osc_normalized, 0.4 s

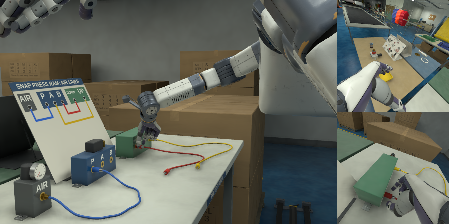R 643 -436 61, 36 0 -93, -2 -100 -1, 19, tips 13 25 123, 15 75 126, 7 45 65, -10 43 59, -22 41 53. L 321 491 444, 69 -26 -68, -27 -96 9, 96, tips 15 12 123, 21 -106 124, 4 -106 125, -13 -107 122, -28 -104 102. Base. Camera 59 804 387, 35 -93 -14, -94 -35 0

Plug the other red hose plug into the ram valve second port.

[-0.206, 0.171, 0.077, 0.001, -0.015, 0.321, 0.48, 0.000, 0.015, 0.005, 0.002, -0.009, -0.004, 0.000, -0.005, 0.022, 0.001, -0.007, 0.027, 0.000, -0.009, 0.026, 0.000, 0.000, 0.000, 0.000, 0.000, 0.000, -1.00, 0.000, 0.000, 0.000, 0.000, 0.000, 0.000, 0.000, 0.000, 0.000, 0.000, 0.000, 0.000, 0.000, 0.000, 0.000, 0.000, 0.000, 0.000]
